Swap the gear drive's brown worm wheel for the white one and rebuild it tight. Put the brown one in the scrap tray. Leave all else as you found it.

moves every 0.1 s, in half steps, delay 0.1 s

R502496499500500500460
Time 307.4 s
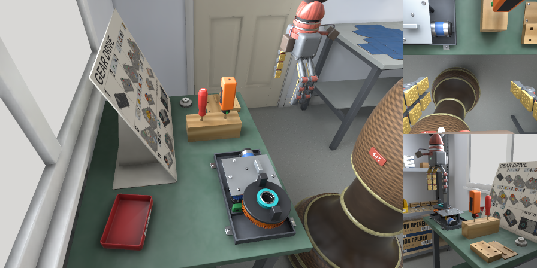C544 R566599409500600500483500599132e633451394

R504498485500510500460
R510500465500524500460
R517502437501540502500
R521500416499552503500
R526502402498560501500
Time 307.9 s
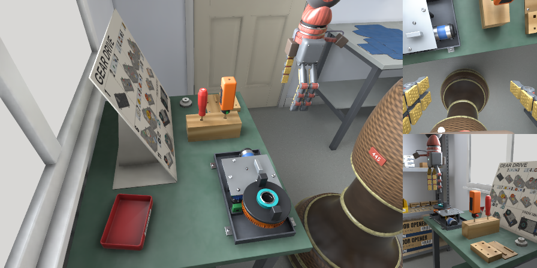C544 R568600400500600501504499600129e634450391

R526504398497564499460
R525504396497566499460
R523504397497566499460
R525504396498566501460
R526504398498568501500
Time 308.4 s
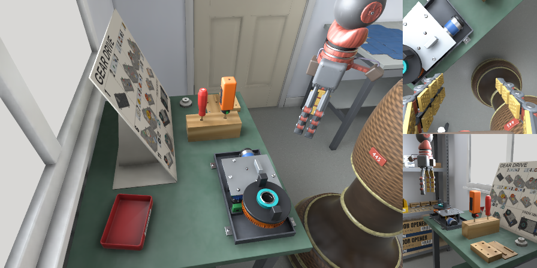C544 R574601374500600501558499582087e637449381

R526504398496568500500
R526504398496568500500
R525504401497564499500
R523504406497560499500
R519502421497552499500
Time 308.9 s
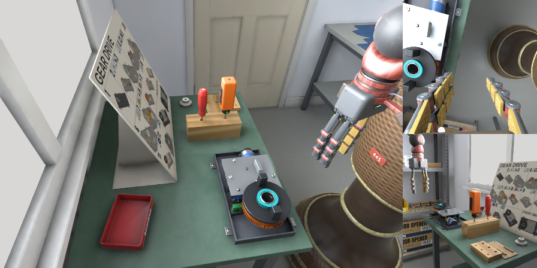C544 R579603347500600501593500536061e639450370

R515502441496540500500
R510500465496526502500
hold
hold
hold
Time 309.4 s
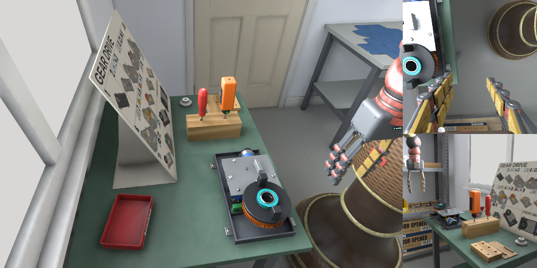C544 R582604336499600500599501511061e639451364

hold
hold
R503496501
R503494503
hold
hold
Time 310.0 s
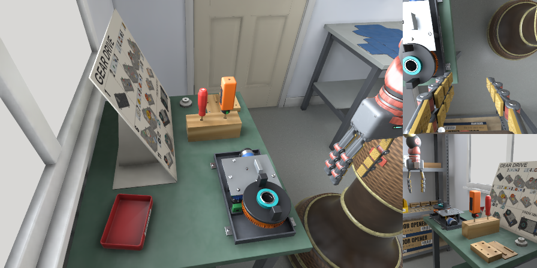C544 R582604336499600500599501511061e639451364

R501496502
hold
hold
B505500500
B512499500
B521499500
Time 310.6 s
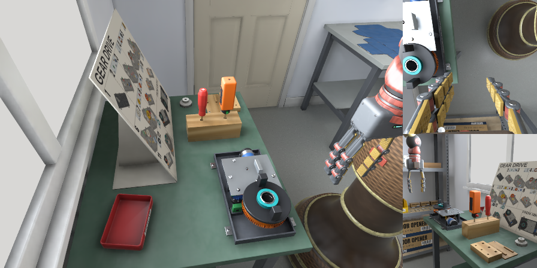C544 R582603336499600500599501511061e639451364

B528498500
B534498500
B538498501
B541498501
B541497500
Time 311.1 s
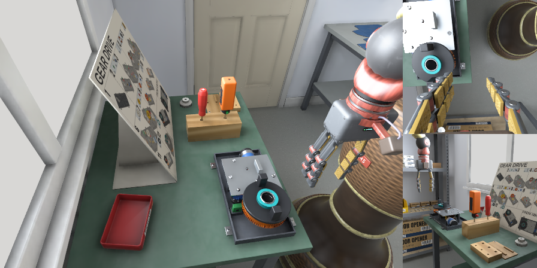C544 R567604334500600500599500511061e624451362

B540497500
B536498500
B531498500
B525499500
R505496502500500500500 B518499500
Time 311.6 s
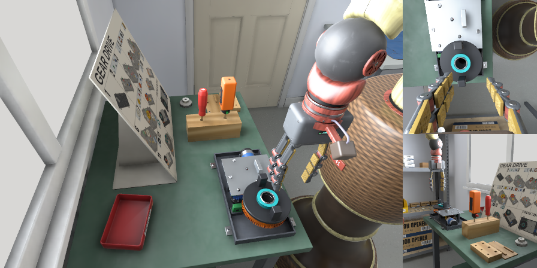C544 R548604332500600500599500511061e605451360

R503496503 B509500500
hold
hold
hold
hold
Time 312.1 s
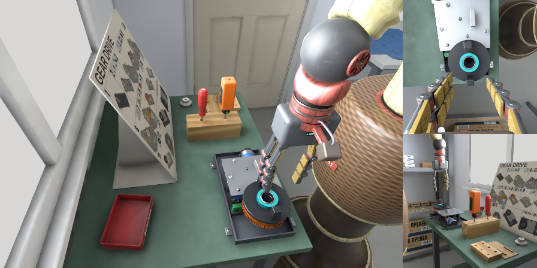C544 R544603332500600500599500511061e601450360

hold
hold
hold
hold
R498498505
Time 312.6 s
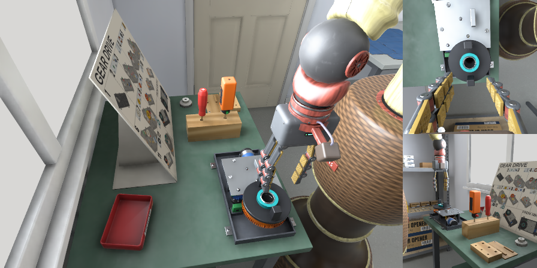C544 R543603332500600500599500511061e600451359

R494500505
hold
hold
hold
hold
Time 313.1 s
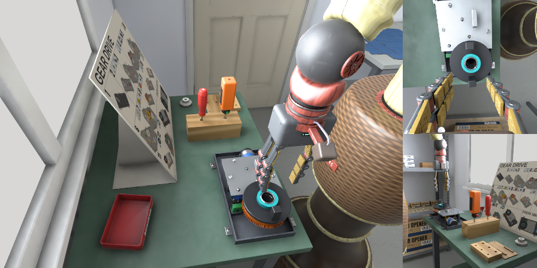C544 R542604332500600500599500511061e600451359

R502496504
hold
R502496504
R502496504
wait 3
R502518510
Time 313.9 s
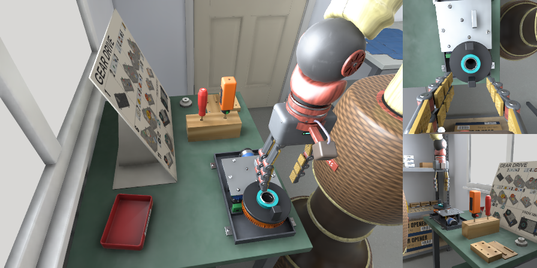C544 R542604332500600500599500511061e600451360

R504538518
R504556523
R501560522
R505568515
R503568507
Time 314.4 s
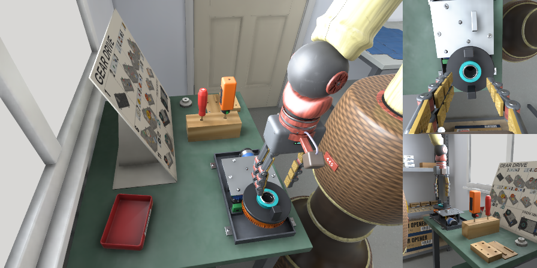C544 R542614336500600500599500511061e593456358

R503556503
R500540500498500501479
R503520501
R502506504
R502498504
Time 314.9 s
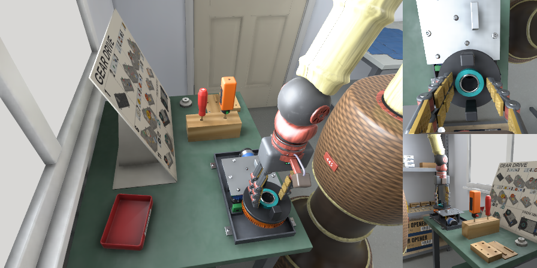C544 R543628336500600500599500511061e584464355

hold
hold
hold
hold
hold
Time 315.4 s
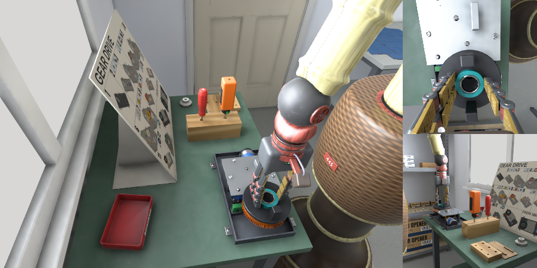C544 R542628336500600499599500511050e584464355

hold
hold
hold
hold
R503484501
R501468502
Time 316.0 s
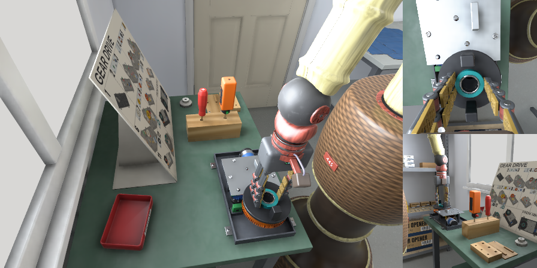C544 R542628336500600499599500511050e584464355

R498446501500498500500
R493436503500494500500
R477452504500488500500
R455472503500480500500
R433498502502468499500
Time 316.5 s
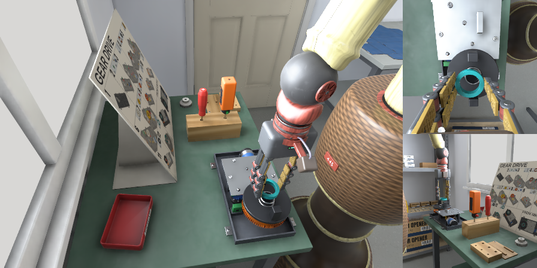C544 R540616337500600499599501517050e590458358

R418518503502460499500
R407532503500454500500
R403540505499450503500
R404546507499450503500
R403550505499450503500
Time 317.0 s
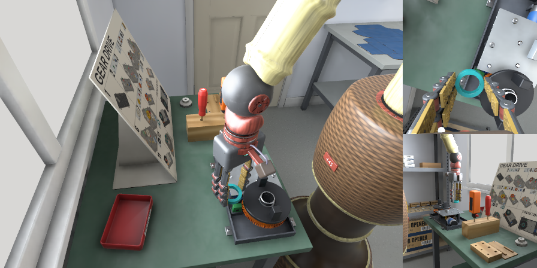C544 R517624337501600500585499553050e576468357

R403554505499452503500
R405556504500452504500
R408556505500452504500
R411552503499454503500
R427542503499464503500
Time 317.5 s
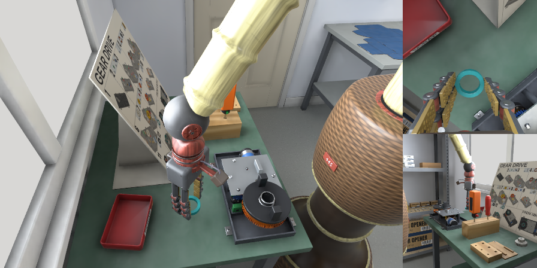C544 R492638338501600500555499584050e557486356

R446532503499472503500
R472526502
R492524502499494503500
R501518502
R501512502499500503510
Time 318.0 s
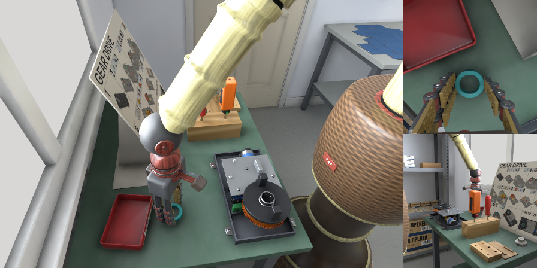C544 R482647338500600500540500592050e549499356

R501504502
hold
hold
hold
hold
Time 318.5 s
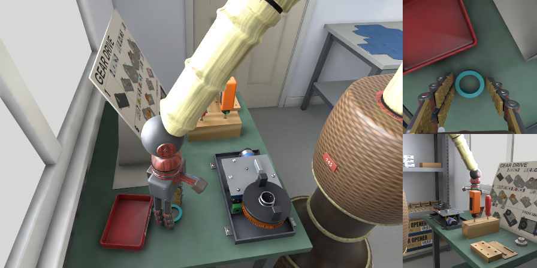C544 R482649338500600500540500592060e549500356

hold
hold
R503496501
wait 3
R503472501500500500540
R507448501500498500540
R521438502500494500540
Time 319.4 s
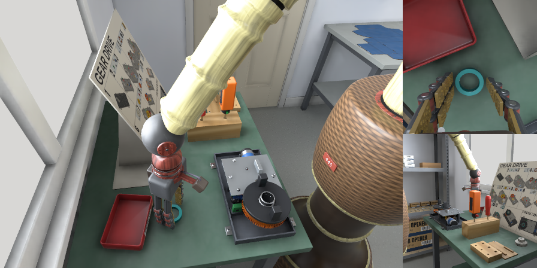C544 R482646338500600500540500592060e549499356

R543448502500490500540
R566450501500484500540
R585448498500480500540
R598446499499476498540
R603446499501476497540
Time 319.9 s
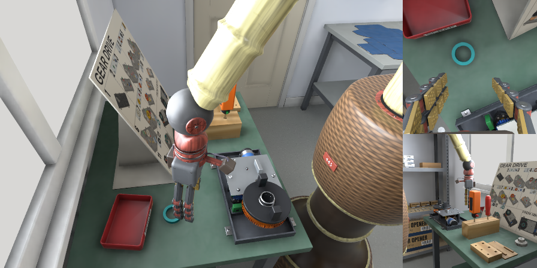C544 R497633337499600500528501596084e560483356

R603444499501474497538
R603444499501474497500
R603444499499476498500
R603446499499476498500
R597458500499476498500
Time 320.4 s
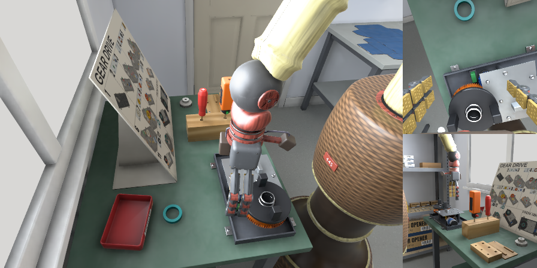C544 R526618337499600500504500600127e583462358

R588474499501478497500
R573492502501482497500
R555504501501486497500
R531506501
R513502500499498498500
